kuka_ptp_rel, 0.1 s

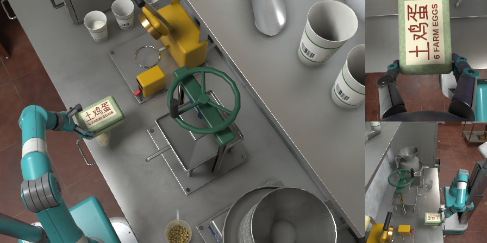R joints -78 25 91 -58 73 166, 269 397 167, 56 1 -83, 0 -100 -1, 91, tips 0 -55 123, 10 51 124, -10 51 124. Torso joints 474. Camera 282 -214 1476, 20 31 -93, 86 -52 1

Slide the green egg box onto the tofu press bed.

PTP_REL {A1 0.04, A2 0.15, A3 0.11, A4 0.01, A5 -0.28, A6 0.24}
GRIP(76.5)
SET_torso({t1 9.1})
